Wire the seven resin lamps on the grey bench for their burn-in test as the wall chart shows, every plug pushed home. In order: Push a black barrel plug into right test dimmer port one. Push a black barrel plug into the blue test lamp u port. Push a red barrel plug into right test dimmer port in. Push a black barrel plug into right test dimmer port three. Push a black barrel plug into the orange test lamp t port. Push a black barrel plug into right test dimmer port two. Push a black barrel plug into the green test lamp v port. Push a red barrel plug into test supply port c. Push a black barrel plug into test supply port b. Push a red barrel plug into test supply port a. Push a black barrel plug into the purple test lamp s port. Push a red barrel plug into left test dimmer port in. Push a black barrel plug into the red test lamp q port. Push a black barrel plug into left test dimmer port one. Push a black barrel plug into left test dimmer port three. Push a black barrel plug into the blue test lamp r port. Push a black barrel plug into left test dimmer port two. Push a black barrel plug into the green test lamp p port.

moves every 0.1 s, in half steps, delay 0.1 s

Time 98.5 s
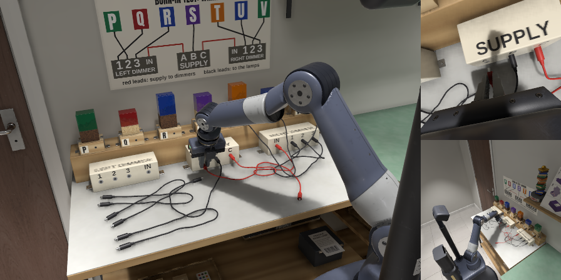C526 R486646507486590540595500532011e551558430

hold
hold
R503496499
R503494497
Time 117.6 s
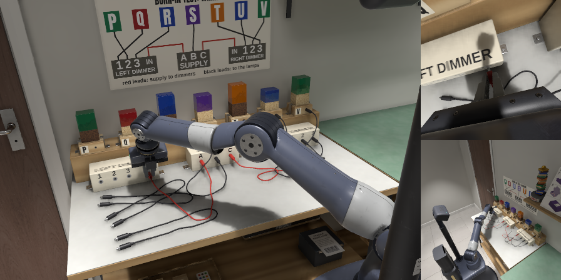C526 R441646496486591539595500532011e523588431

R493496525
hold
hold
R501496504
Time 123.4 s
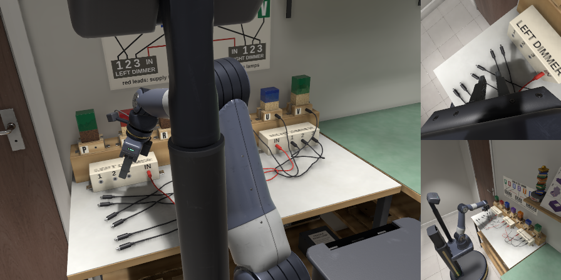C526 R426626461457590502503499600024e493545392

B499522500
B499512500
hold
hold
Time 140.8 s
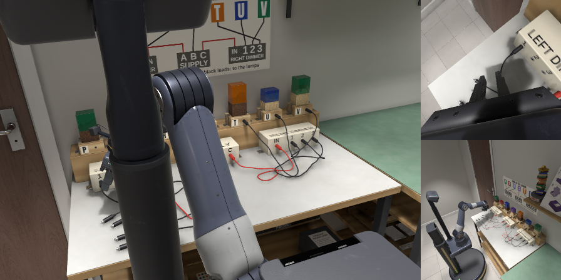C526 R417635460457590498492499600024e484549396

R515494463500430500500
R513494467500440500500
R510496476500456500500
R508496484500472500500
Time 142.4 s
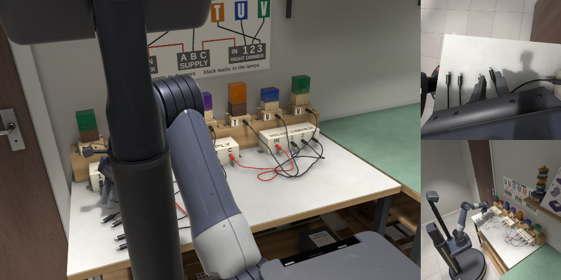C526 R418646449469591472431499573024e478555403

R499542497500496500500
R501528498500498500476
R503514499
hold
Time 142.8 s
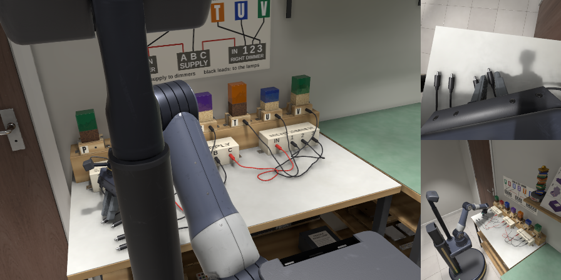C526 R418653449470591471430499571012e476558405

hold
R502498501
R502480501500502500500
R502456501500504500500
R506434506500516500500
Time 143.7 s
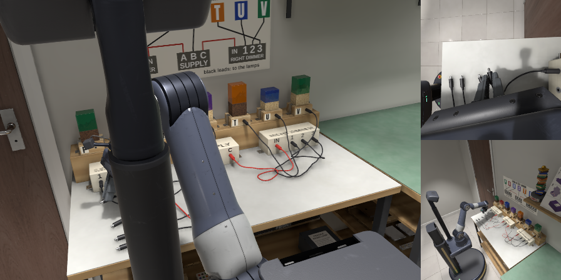C526 R420634453463591481453499588011e484549396

R518452534500568500500
R516472533500566500500
R516482533500568500500
R516490533502566501500
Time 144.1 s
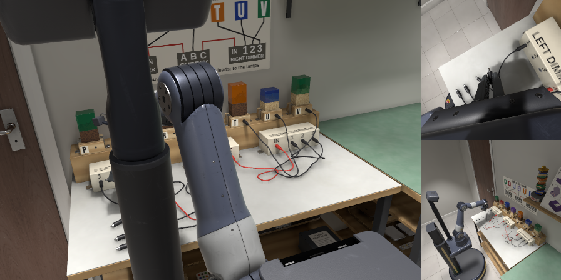C526 R424625460458591501501500600011e489545390

R514496532502568501500
R514502532500568500500
R516508533500568500500
R514518532500566500500
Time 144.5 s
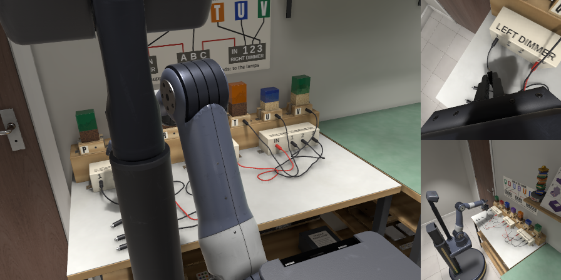C526 R427625468463590522550500587011e490544387

R512530534500568500500
R509546537500566500500
R506558538502564501500
R502562543502552501500
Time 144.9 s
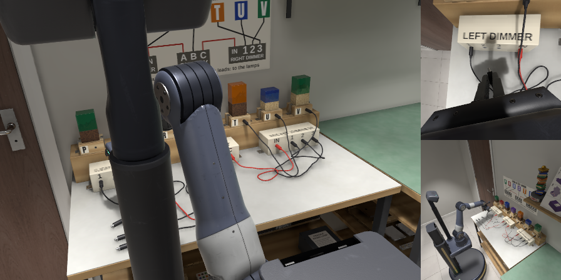C526 R429633475478590536585500553011e484547391

R494556549500534500500
R492542542500518500500
R494528530
R497512516
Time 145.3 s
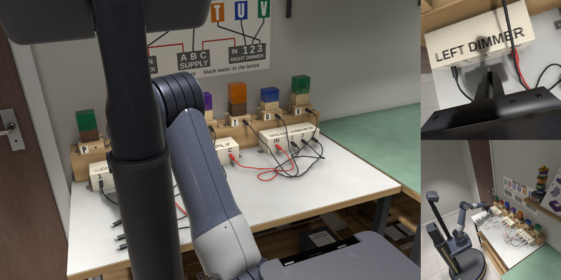C526 R428645485487590541595500532011e478553400

hold
hold
R503500499
hold
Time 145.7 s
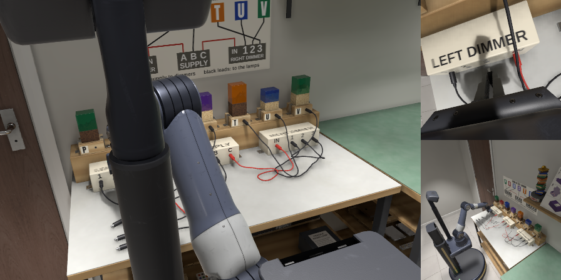C526 R427646486486590541595500532011e478554401

R499498508
R495498520501502503500
R494498523
R495498521
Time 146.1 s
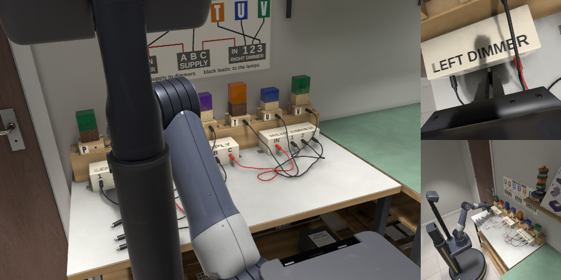C526 R426646490486590541595500531011e477556403

R495498520
R494498523
R495498521
hold
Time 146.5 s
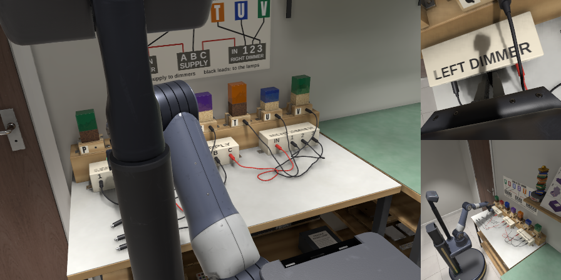C526 R425646492487591540595500531011e476558405

R501498504
R503498497
R504498495
R504496495
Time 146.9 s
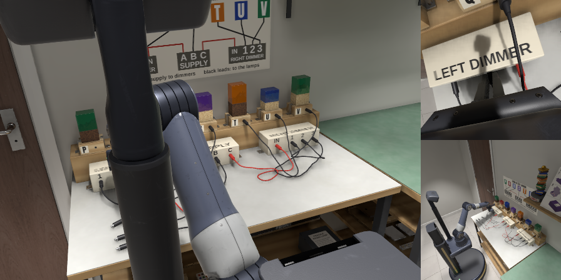C526 R425646492486590541595501531011e476557404

hold
hold
R504496495500500500513
hold
hold
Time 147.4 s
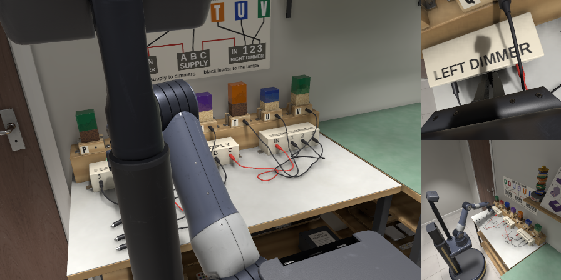C526 R426646492486590542595501532021e476556404

hold
R503490497
R506470489
R511448474
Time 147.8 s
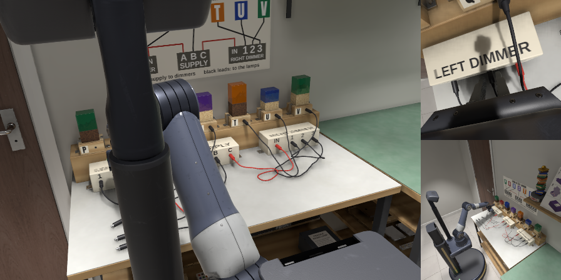C526 R426644491486590541595501531024e477555403

R517432451
R523430432500490500500
R523438425500468500500
R518454428498446499500
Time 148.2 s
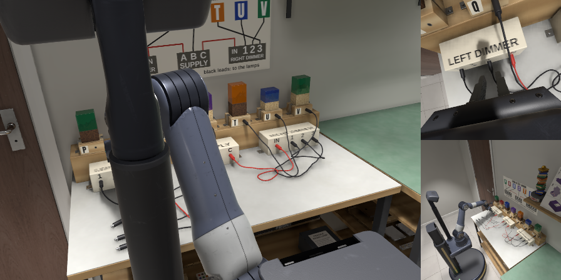C526 R429631480483590541593501537024e486546390

R512474441499432497500
R507486449499422497500
R502494456498420499500
R499496460499422502500
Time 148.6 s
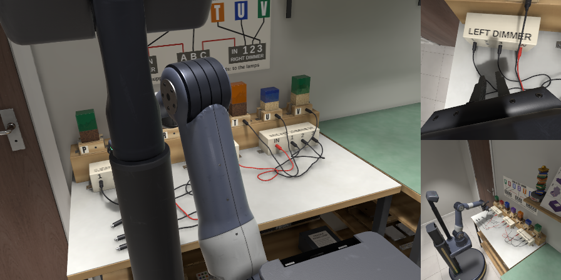C526 R431625467467590527562499578024e492542384

R498498457500420500500
R498502457500422500500
R497506459500422500500
R497510459500420500500
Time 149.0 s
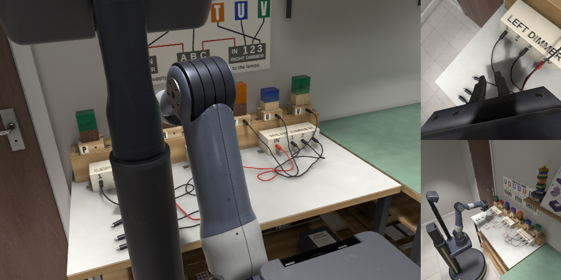C526 R431626458457590504508499600024e492543387

R495518458500422500500
R493522459500426500500
R493526464500432500500
R494524473500446500500
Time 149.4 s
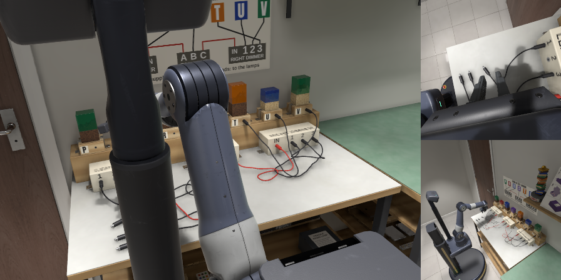C526 R429630450462591481453499588024e488546393

R496518480500464500500
R498510487500478500500
R500504494500490500500
R501500498
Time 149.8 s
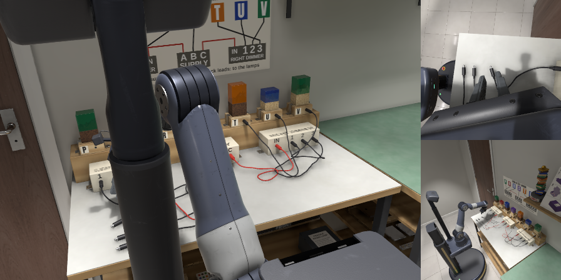C526 R428633446468591472433499574024e486548395

R503498499500500500500
hold
R501506498
R499522497
R496538494
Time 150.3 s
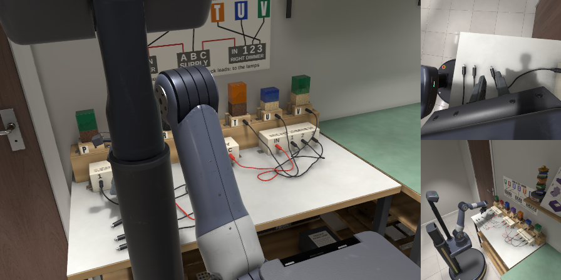C526 R428635446468591472433499574024e485549396

R494554494
R494560492
R496556494500502500500
R497546495
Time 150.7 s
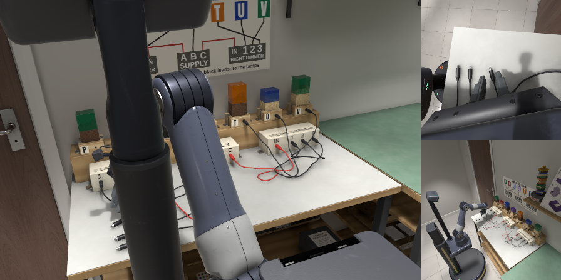C526 R426647444468591472433499574024e482551399

R501536498
R503522499502500501476
hold
R501500498
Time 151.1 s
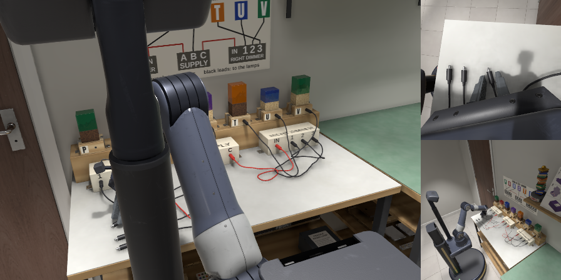C526 R426653444468591473433499574014e481553401

hold
R502490501
R504468501500502500500
R508446507500508500500
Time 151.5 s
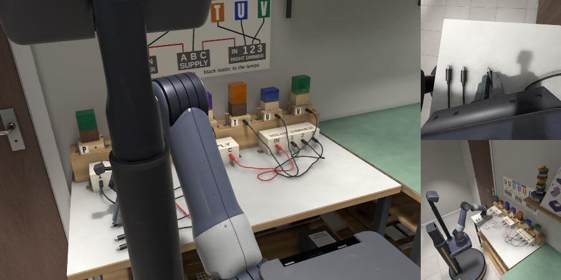C526 R426652444468591473433499575011e482552400

R518432523500520500500
R530424542500534500500
R542422557499546502500
R548426565499554502500
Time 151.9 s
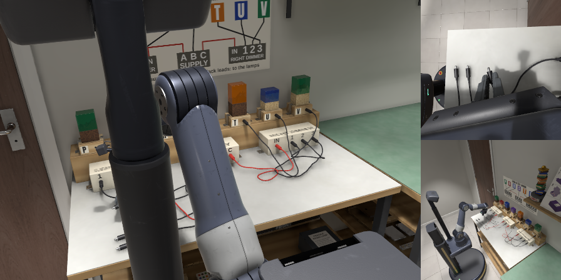C526 R431637451463591479449499586011e489547395

R551436574500562500500
R550454578500566500500
R550470582500568500500
R547486579500566500500
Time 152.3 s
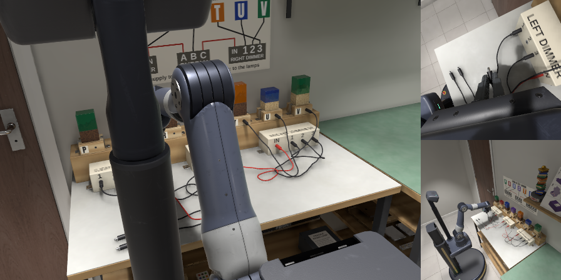C526 R441625467457590498494499600011e495546394

R547494579500566500500
R547498579501566498500
R547500579501566498500
R548498582500568500500
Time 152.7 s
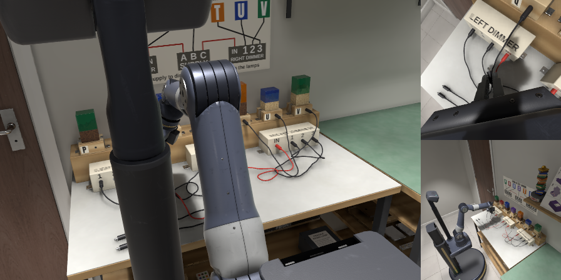C526 R451624485462590518542500591011e497547397

R548498582500566500500
R544498581502566501500
R540498581503568499500
R534498579501560498500
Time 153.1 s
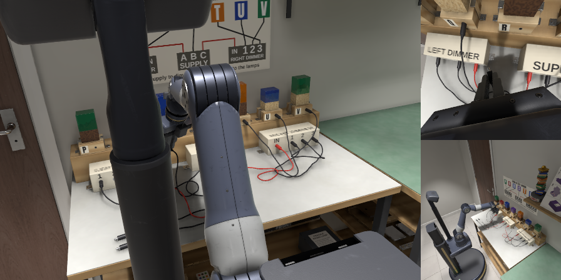C526 R461624503474590535581500559011e496551405

R520500579500546500500
R507504568502530501500
R498504550
R496502530500504500500
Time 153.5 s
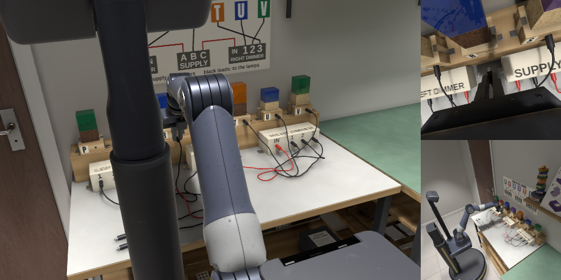C526 R465624519486590541595500532011e493559415

R498500512
R499500502
hold
hold
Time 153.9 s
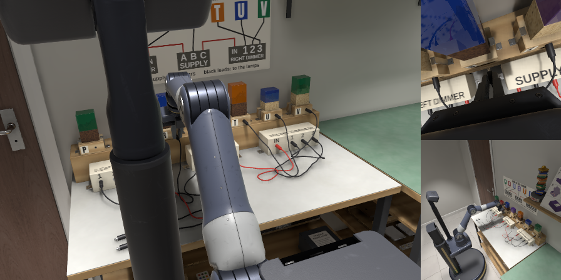C526 R464625522486590540595500532011e493561417

hold
hold
hold
R501498496
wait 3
R497496509503500499500
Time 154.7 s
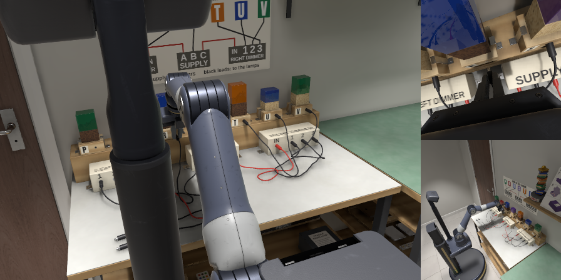C526 R464625521486590540595500532011e493561417

R493496521
R490498524
R493498521
R493498521
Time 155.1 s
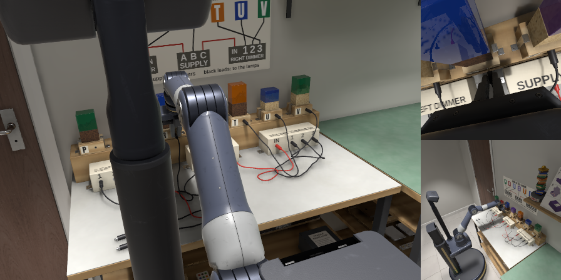C526 R462625525487591540595499532011e491565421

R492498523
R493498521
hold
R498498506
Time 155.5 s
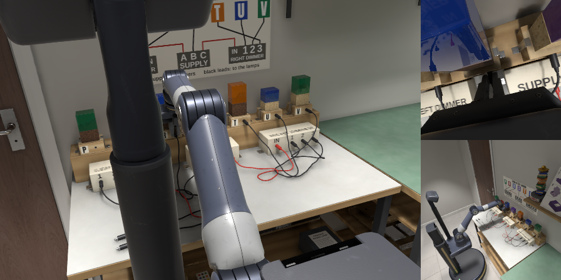C526 R462625527487591539595499532011e490567423

R501498498
R501498496
hold
hold
